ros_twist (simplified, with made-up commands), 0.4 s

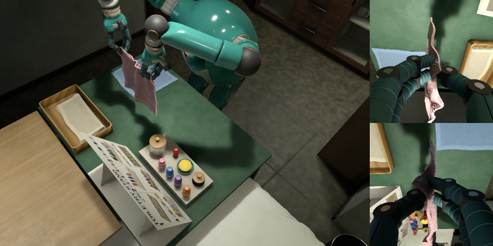R 490 -75 312, 0 18 -98, -100 1 0, 0, tips 0 -8 146, 12 4 147, -12 4 147. L 494 111 312, 1 -18 -98, 100 -3 1, 0, tips 0 9 146, 12 -3 146, -12 -4 147. Base. Camera 942 719 1057, -43 -40 -81, -73 68 5

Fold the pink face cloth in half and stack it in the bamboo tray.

right_twist: {linear: {x: 0.000, y: -0.006, z: 0.000}, angular: {x: 0.00, y: 0.00, z: 0.00}}
right_gripper: {position: 0.000}
right_thumb: {thumb_x: 0.000, thumb_y: 0.000, thumb_z: 0.000}
right_index: {index_x: 0.000, index_y: 0.000, index_z: 0.000}
right_middle: {middle_x: 0.000, middle_y: 0.000, middle_z: 0.000}
left_twist: {linear: {x: 0.001, y: 0.008, z: -0.001}, angular: {x: 0.00, y: 0.00, z: 0.00}}
left_gripper: {position: 0.000}
left_thumb: {thumb_x: 0.000, thumb_y: 0.000, thumb_z: 0.000}
left_index: {index_x: 0.000, index_y: 0.000, index_z: 0.000}
left_middle: {middle_x: 0.000, middle_y: 0.000, middle_z: 0.000}
cmd_vel: {linear: {x: 0.000, y: 0.000}, angular: {z: 0.000}}
